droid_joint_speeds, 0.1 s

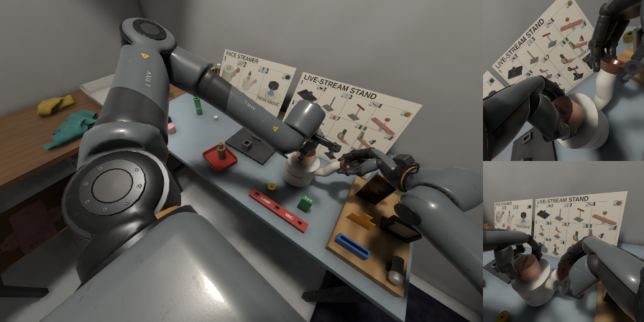R joints 45 51 -52 118 53 -44 75, 559 35 962, -15 67 -73, 98 22 0, 25, tips 17 23 123, 25 64 124, 6 66 124, -14 61 121. L joints 94 76 -106 131 47 -59 94, 550 153 937, 0 1 -100, -100 -6 0, 51, tips 17 -12 123, 27 -80 124, 6 -79 124, -13 -41 60. Torso joints 613. Base. Head 42 50. Camera 108 53 1364, 48 43 -76, 67 -74 0

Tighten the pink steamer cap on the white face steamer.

[0.00, 0.00, 0.00, 0.00, 0.00, 0.00, 0.00, 0.90, 0.000, 0.000, 0.000, 0.000, 0.000, 0.000, 0.000, 0.000, 0.000, 0.000, 0.000, 0.000, 0.06, 0.27, -0.10, -0.17, 0.65, 1.23, -2.10, 0.62, 0.000, 0.000, 0.000, 0.000, 0.000, 0.000, 0.000, 0.000, 0.000, 0.000, 0.000, 0.000, 0.001, 0.000, 0.000, 0.00, 0.00, 0.00]
